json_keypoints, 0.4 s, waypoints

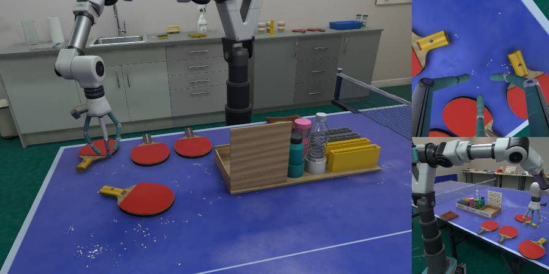R 232 -744 79, -1 1 -100, -99 11 1, 48, tips 0 -30 200, 26 15 200, -26 15 200. Base. Camera 1212 -918 576, -78 45 -44, 52 85 -4
{"arm": {"points": [232.5, -745.2, 199.2, 265.5, -747.8, 79.0, 198.1, -740.4, 79.4], "thumb": [0.0, -30.4, 199.8], "index": [26.2, 14.8, 199.6], "middle": [-26.4, 15.3, 199.5]}, "base": [0.0, 0.0, 0.000]}

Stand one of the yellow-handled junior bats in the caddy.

{"arm": {"points": [178.5, -830.3, 171.2, 207.0, -847.2, 51.0, 148.8, -812.3, 51.4], "thumb": [0.0, -30.6, 199.8], "index": [26.6, 14.8, 199.6], "middle": [-26.3, 14.8, 199.6]}, "base": [0.0, 0.1, 0.000]}
